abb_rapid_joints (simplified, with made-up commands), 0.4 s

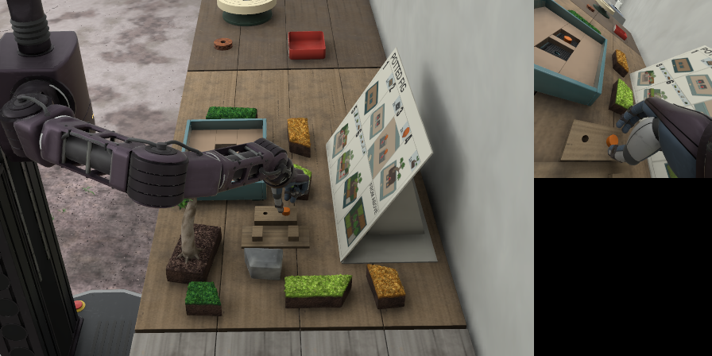R joints 96 41 -116 96 101 -32 -12, 527 -80 49, 0 0 -100, 50 86 0, 27, tips 13 20 105, 20 59 105, 5 59 106, -9 34 56, -18 33 50. Torso joints 577. Base. Camera 496 -1222 957, 0 80 -59, 100 -1 -2
MoveAbsJ [96.3,41.2,-115.5,95.8,100.9,-31.7,-12.3], v10, fine, tool0;
g_MoveTo 26.8;
Set_thumb [12.8,19.7,104.8];
Set_index [19.7,59.1,105.3];
Set_middle [5.5,59.2,105.6];
Set_ring [-8.6,33.8,55.7];
Set_little [-17.7,33.1,49.7];
Set_torso [576.6];
Set_base [0.0,0.0,0.0];

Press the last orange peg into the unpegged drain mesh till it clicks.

MoveAbsJ [94.4,40.8,-115.8,94.9,99.8,-30.4,-12.5], v40, fine, tool0;
g_MoveTo 26.7;
Set_thumb [13.0,20.0,104.8];
Set_index [19.5,59.5,105.3];
Set_ring [-8.7,33.8,54.8];
Set_little [-17.5,33.1,49.8];
